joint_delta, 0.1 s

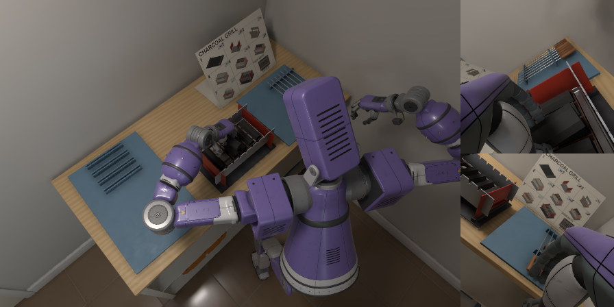R joints 113 105 -58 138 112 -71 2, 321 -287 252, 0 0 -100, 82 57 0, 28, tips 15 25 124, 23 69 125, 6 68 125, -10 40 66. L joints 112 91 -81 132 105 -48 -16, 397 221 174, 10 -14 -99, -60 78 -17, 27, tips 16 -26 124, 24 -68 125, 6 -68 125, -10 -43 57. Torso joints 424. Base. Camera -192 372 1222, 44 -12 -89, -24 -97 1

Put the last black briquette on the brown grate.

R500500500500499499500501t500500500i500500500m500500500r500500500 L488534493448642486293485t500494499i500503499m500503499r500500500 B500500500
